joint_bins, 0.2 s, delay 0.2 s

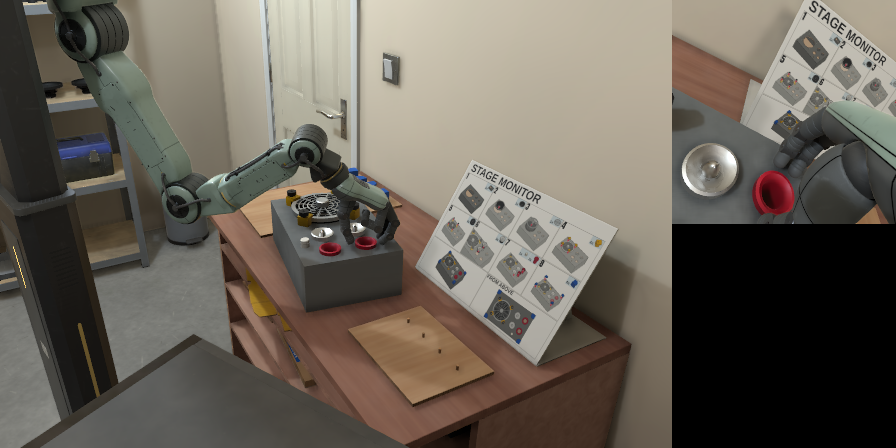R joints 61 22 102 16 -90 -22, 432 -481 144, 1 0 -100, 83 -56 0, 52, tips 20 21 148, 31 92 150, 8 92 150, -13 51 68. Torso joints 714. Base. Camera -373 -1303 747, 59 68 -45, 75 -66 -2

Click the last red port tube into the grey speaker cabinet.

128 128 128 128 127 128 80 128 133 127 128 122 128 128 122 128 128 128 128 128 128 128 128
